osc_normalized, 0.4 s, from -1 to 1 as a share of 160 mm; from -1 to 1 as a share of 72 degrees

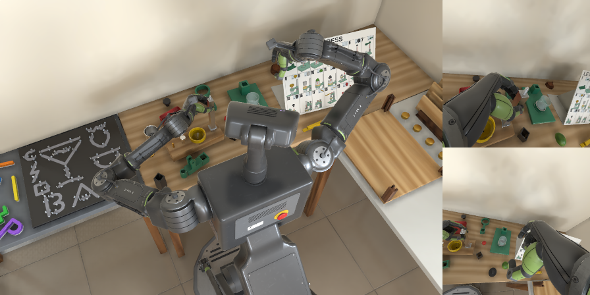R 338 -235 409, 10 25 -96, 94 -34 1, 35, tips 15 12 111, 15 82 112, 6 43 74, -10 40 66, -21 39 59. L 459 -44 197, 4 -83 -56, -100 -4 0, 15, tips 15 -31 124, 23 -61 125, 6 -61 125, -10 -40 63, -21 -39 57. Base. Camera -429 274 1309, 52 -21 -83, -41 -91 -3

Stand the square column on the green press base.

[0.000, 0.000, 0.000, 0.000, 0.000, 0.000, 0.26, 0.000, 0.000, 0.000, 0.000, 0.000, 0.000, 0.000, 0.000, 0.000, 0.000, 0.000, 0.000, 0.000, 0.000, 0.000, 0.011, -0.016, 0.296, 0.001, 0.001, -0.003, 1.00, -0.005, 0.003, 0.006, 0.000, 0.000, 0.000, 0.000, 0.000, 0.000, 0.001, 0.000, -0.025, -0.001, -0.004, -0.019, 0.000, 0.000, 0.000]
